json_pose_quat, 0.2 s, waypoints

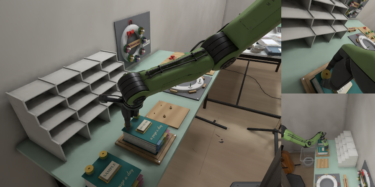R 429 -539 80, 13 -1 -99, -68 -73 -8, 14, tips 15 26 125, 15 65 126, 7 44 64, -10 42 57. Base. Camera 719 -131 518, -56 -64 -53, -73 68 -5
{"arm": {"position": [0.429, -0.539, 0.080], "rotation": [0.017, -0.928, 0.366, -0.062], "gripper": 0.014, "thumb": [0.015, 0.026, 0.125], "index": [0.015, 0.065, 0.126], "middle": [0.007, 0.044, 0.064], "ring": [-0.010, 0.042, 0.057]}, "base": [0.000, 0.000, 0.000]}

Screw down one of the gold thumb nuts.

{"arm": {"position": [0.429, -0.540, 0.080], "rotation": [0.008, -0.988, 0.143, -0.055], "gripper": 0.018, "thumb": [0.015, 0.023, 0.125], "index": [0.015, 0.069, 0.126], "middle": [0.007, 0.044, 0.063], "ring": [-0.010, 0.042, 0.056]}}
